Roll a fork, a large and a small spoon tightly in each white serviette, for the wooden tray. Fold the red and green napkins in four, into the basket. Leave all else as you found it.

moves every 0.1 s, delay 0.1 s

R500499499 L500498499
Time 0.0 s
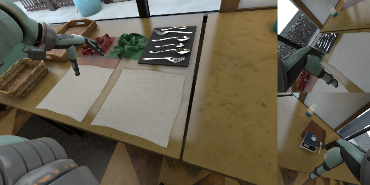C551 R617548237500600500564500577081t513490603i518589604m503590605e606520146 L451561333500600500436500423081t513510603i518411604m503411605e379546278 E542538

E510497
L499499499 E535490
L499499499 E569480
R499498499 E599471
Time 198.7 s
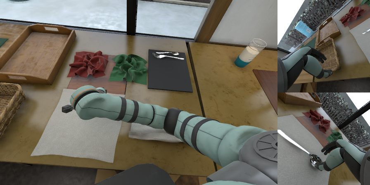C556 R478623321499600500504500600039t513514604i518566605m503566605e547607297 L394591272500600500540500408034t513484604i518437605m503438605e388517185 E477546

R530487517e521498507
R531487518e522497508
R530487518e522496508
R530488518e523494510
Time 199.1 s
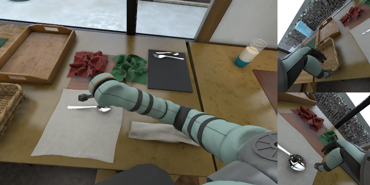C556 R490618330499600500504500600041t513513604i518566605m503566605e557607300 L394591272500600500540500408034t513484604i518437605m503438605e387517184 E477546

R532491524e531486516
R534496532e537480520
R535498536e538478518
R535498536e535480512
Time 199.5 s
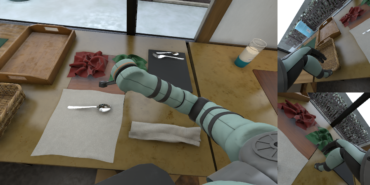C556 R505616343500600500504500600041t513513604i518566605m503566605e572600307 L394591272500600500540500408034t513484604i518437605m503438605e387517184 E477546

R534497535e532481508
R534498534e529482505
R535498535
R535497535
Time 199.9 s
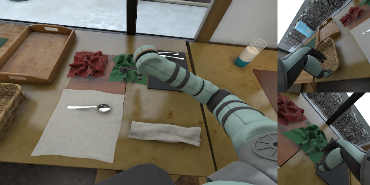C556 R519616359500600500504500600041t513513604i518566605m503566605e586592309 L394591272500600500540500408034t513484604i518437605m503438605e387517184 E477546

R534498535
R534498535
R534498535
R534498534
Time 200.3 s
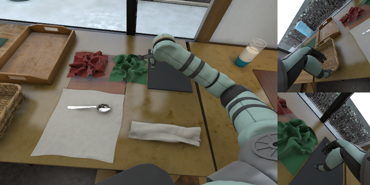C556 R534616375500600500504500600041t513513604i518566605m503566605e594586310 L394591272500600500540500408034t513484604i518437605m503438605e387517184 E477546

R534498534
R534498535
R534498535
R534497534
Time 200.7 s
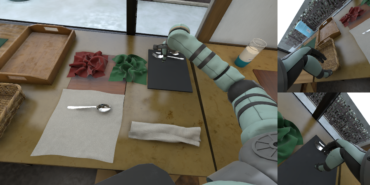C556 R548615391500600500504500600041t513513604i518566605m503566605e596581311 L394591272500600500540500408034t513484604i518437605m503438605e387517184 E477546

R534497534
R532499533
R524504526
R516509519501501499500
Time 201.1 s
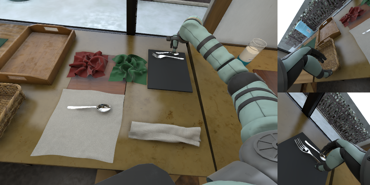C556 R562616405499600499504501600041t513513604i518566605m503566605e593577315 L394591272500600500540500408034t513484604i518437605m503438605e387517184 E477546

R513512516
R512512515
R512512516
R511511515
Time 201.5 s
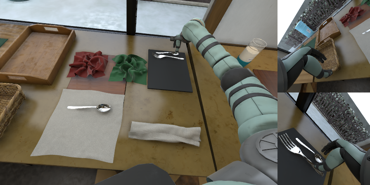C556 R567622413500600500505500600041t513513604i518566605m503566605e587576318 L394591272500600500540500408034t513484604i518437605m503438605e387517184 E477546

R506506508
hold
hold
hold
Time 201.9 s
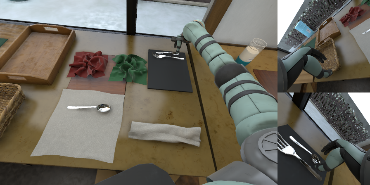C556 R569624415500600500505500600041t513513604i518566605m503566605e584575320 L394591272500600500540500408034t513484604i518437605m503438605e387517184 E477546

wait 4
R500498498
hold
hold
R499501499t500502500i500498500m500497500
R499504500t500504500i500497500m500498500
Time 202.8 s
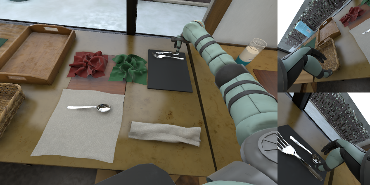C556 R569624415500600500505500600041t513513604i518566605m503566605e584575320 L394591272500600500540500408034t513484604i518437605m503438605e387517184 E477546

R499506500t500502500i500498500
R499505500t500504500i500497500m500498500
R499505500t500499500i500499500m500499500
R499505500t500499500i500501500
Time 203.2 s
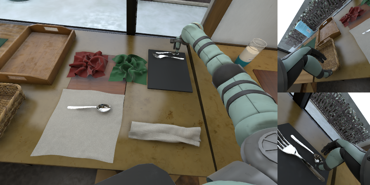C556 R568627416500600500505500600034t513516604i518563606m503563605e581575320 L394591272500600500540500408034t513484604i518437605m503438605e387517184 E477546

R499504499i500501500
R500503498
R500502498
R500502499
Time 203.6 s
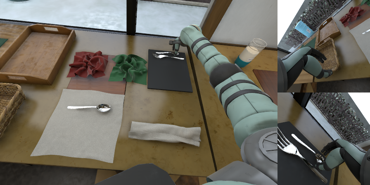C556 R568630416500600500505500600036t513515604i518564606m503563605e580576320 L394591272500600500540500408034t513484604i518437605m503438605e387517184 E477546

R500503499
R501503498
hold
hold
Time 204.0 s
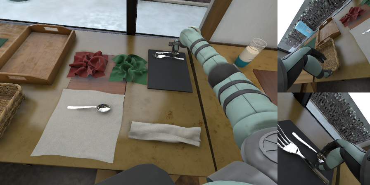C556 R568632416500600500505500600036t513515604i518564606m503563605e579576321 L394591272500600500540500408034t513484604i518437605m503438605e387517184 E477546

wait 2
Rt500503500i500497500m500497500
Rt500505500i500494500m500495500
Rm500495500
Rt500504500i500494500m500495500
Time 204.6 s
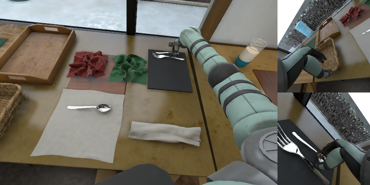C556 R568632416500600500505500600028t513518604i518559606m503559605e579576321 L394591272500600500540500408034t513484604i518437605m503438605e387517184 E477546

Rt500504500i500494500m500495500
Rt500499500i500494500m500494500
Rt500503499i500498499m500499499
Rt500508499i500497499m500499499
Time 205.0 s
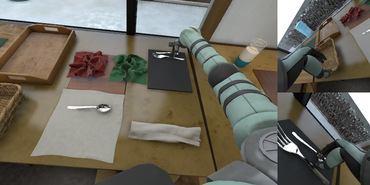C556 R568632416500600500505500600025t513518605i518554606m503555606e579576321 L394591272500600500540500408034t513484604i518437605m503438605e387517184 E477546

Rt501513497i500496498
Rt501511498m501498499
Rt501510498i500493498m501495499
hold
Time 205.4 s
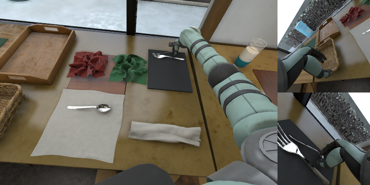C556 R568632416500600500505500600012t514528603i518551604m504554605e579576321 L394591272500600500540500408034t513484604i518437605m503438605e387517184 E477546

Ri500496499
Rt500503500m500498500
R500495498i499497500
R500491498m500498499
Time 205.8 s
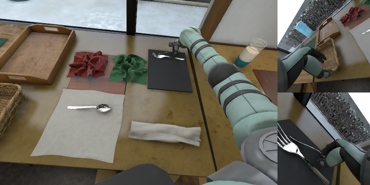C556 R568631416500600500505500600006t514531603i518548603m504551605e579576320 L394591272500600500540500408034t513484604i518437605m503438605e387517184 E477546

R500490499t500503499i500497500m500498499
R500490499m500497499
R500490498t500501500m500498501
R500490498t499499501i500499500m500499501
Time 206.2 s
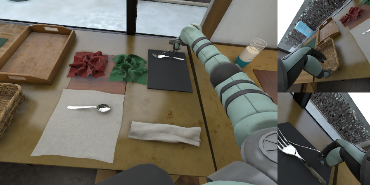C556 R568628416500600500505500600002t514533602i518545604m504548604e581575320 L394591272500600500540500408034t513484604i518437605m503438605e387517184 E477546

R500490499t499499500
R500490499t500501500i500499500m500499500
Rt500502500i500498500
Rt500502500
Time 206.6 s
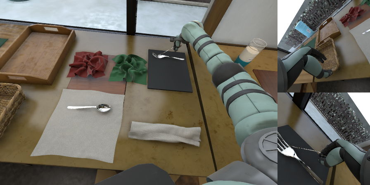C556 R568625416500600500505500600002t513532603i518545604m504548605e582575320 L394591272500600500540500408034t513484604i518437605m503438605e387517184 E477546

Rt500502500m500499500
Rt500503499i500498499m500498499
Rt500504499i500497499
Rt500506498i499496498m500498499
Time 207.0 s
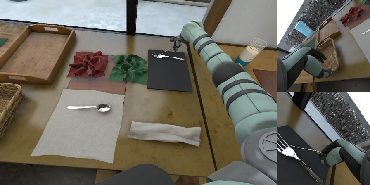C556 R568625416500600500505500600000t513534603i518544604m504546604e582575320 L394591272500600500540500408034t513484604i518437605m503438605e387517184 E477546

Rm500498500
Rt501505498i499495498
Rt501505498
Rt501506498m500499499
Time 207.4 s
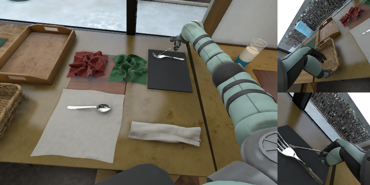C556 R568625416500600500505500600000t513536602i517543604m504544604e582575320 L394591272500600500540500408034t513484604i518437605m503438605e387517184 E477546

Ri500495498
Rt500496503i501502502m499501502
Rt500498502i501499501m499499502
Rt500500502m500498502
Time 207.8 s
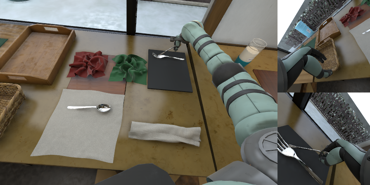C556 R568625416500600500505500600000t512533604i518545605m503544605e582575320 L394591272500600500540500408034t513484604i518437605m503438605e387517184 E477546

Rt500503500m500499500
Rt501505498i500497499m500499499
Rt501511496i499492498m500496498
Rt502513495i499490497m500495498
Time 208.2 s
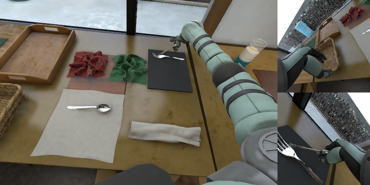C556 R568625416500600500505500600000t513536604i518543605m503542605e582575320 L394591272500600500540500408034t513484604i518437605m503438605e387517184 E477546

R501501498i499490496
R502504498
R502506499
R501506499t502511496
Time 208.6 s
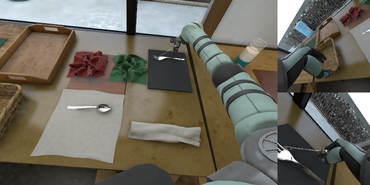C556 R569627416500600500505500600000t512537603i519541605m503541604e581575320 L394591272500600500540500408034t513484604i518437605m503438605e387517184 E477546

R501506498
R501506498
R501506499
R501506499
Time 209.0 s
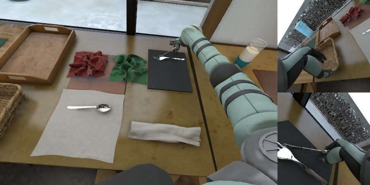C556 R569630416500600500505500600000t512538603i519542605m503541604e579576321 L394591272500600500540500408034t513484604i518437605m503438605e387517184 E477546

R501503498
Rt503509497i498493497
Rt503505498i498495498m501499499
Rt503504499i498496499m501499500
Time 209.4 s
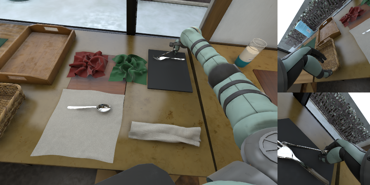C556 R569632416500600500505500600000t512537604i518542605m503541605e579576321 L394591272500600500540500408034t513484604i518437605m503438605e387517184 E477546

Rt502503499i499497499
Rt500502500i500498500m500499500
Rt500501499i501499499m499500499
Rt500500499i501503500m499501499
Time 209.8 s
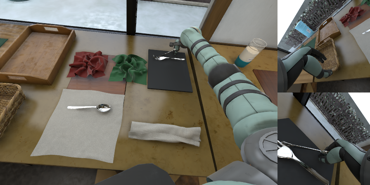C556 R569632416500600500505500600000t512536604i518543606m503541605e579576321 L394591272500600500540500408034t513484604i518437605m503438605e387517184 E477546

Rt500499500m499502500
Rt500495500i500505499m500507500
Rt500488501i500509500m500510501
Rt501484500i499514500m501515500
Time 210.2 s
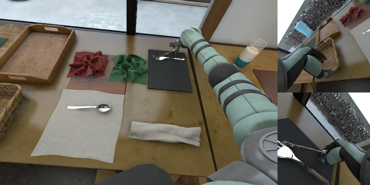C556 R569632416500600500505500600004t512531604i519548605m503548605e579576321 L394591272500600500540500408034t513484604i518437605m503438605e387517184 E477546

Rt501481500i499518500m501515500
Rm501515500
Ri500508500
hold
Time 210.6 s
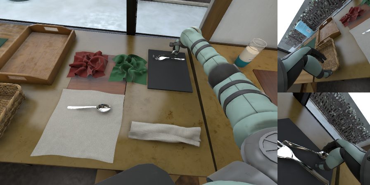C556 R569632416500600500505500600039t513514604i518565605m504565605e579576321 L394591272500600500540500408034t513484604i518437605m503438605e387517184 E477546

hold
hold
hold
hold
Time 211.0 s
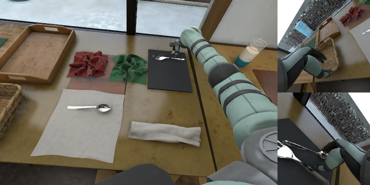C556 R569632416500600500505500600042t513512604i518566605m504567605e579576321 L394591272500600500540500408034t513484604i518437605m503438605e387517184 E477546

R500495498
R500493498
R500492499
R500492499
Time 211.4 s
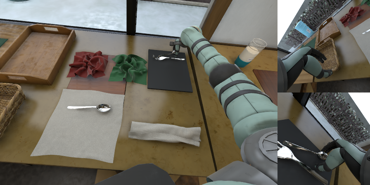C556 R569630416500600500505500600042t513512604i518566605m504567605e580576320 L394591272500600500540500408034t513484604i518437605m503438605e387517184 E477546

R500492498
R501493498
R500494499
hold
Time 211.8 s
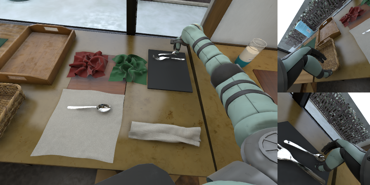C556 R569628416500600500505500600042t513512604i518566605m504567605e581575320 L394591272500600500540500408034t513484604i518437605m503438605e387517184 E477546

R500498498
hold
hold
hold
R500497499e502500502 L500502499e499505502
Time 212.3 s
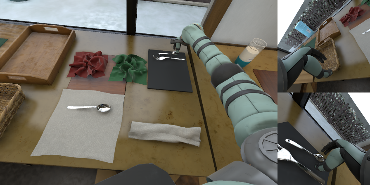C556 R569628416500600500505500600042t513512604i518566605m504567605e581575320 L394591272500600500540500408034t513484604i518437605m503438605e387517184 E477546

R500496499e507506502 L500508499e500505505
Re509513502 L500512499e503503507
Re510516502 L500514499e506501508
R501498499e511516502 L501514499e507500509
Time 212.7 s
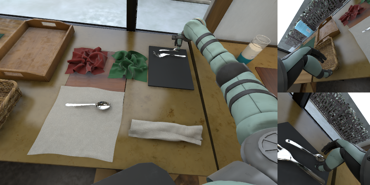C557 R571621413500600500505500600042t513512604i518566605m504567605e587574318 L395591269500600500540500408034t513484604i518437605m503438605e390511184 E477546

Re509514503 L501512499e508500509
R500498498e505511503 L500508498e507500507
R500498498e502507502 L500503497e505499504
L501499497e502499502
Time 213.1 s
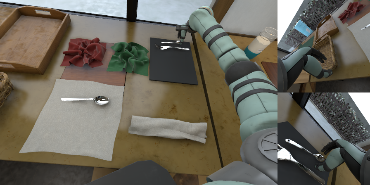C559 R573615409500600500506500600042t513512604i518566605m504567605e592572314 L397588266500600500540500408034t513484604i518437605m503438605e395503183 E477546

hold
hold
hold
hold
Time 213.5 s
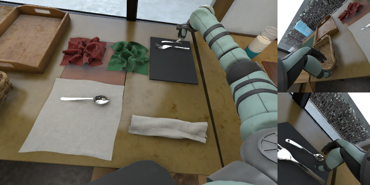C558 R573614409500600500505500600042t513512604i518566605m504567605e592572314 L397588266500600500540500408034t513484604i518437605m503438605e395502183 E477546

R501499501500494500500
R501499502500488500500
R501500502500486500500
R502500502500486500500
